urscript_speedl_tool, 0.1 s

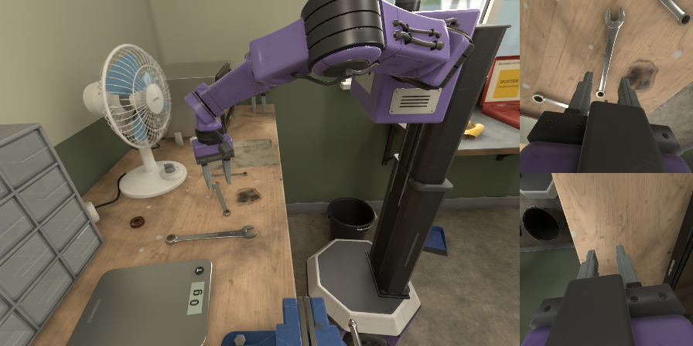R -22 340 1089, 0 100 0, -100 0 -7, 31. L -132 366 561, 0 100 0, 94 0 35, 42. Base. Camera 592, -3 53 85, 100 5 0

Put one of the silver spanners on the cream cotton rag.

speedl(in_tool([0.000, 0.000, 0.000, 0.00, 0.00, 0.00]), a=5) # right
rq_move(171) # right
speedl(in_tool([0.019, -0.003, 0.106, 0.00, 0.00, 0.00]), a=5) # left
rq_move(133) # left
set_base([0.000, 0.000, 0.00])
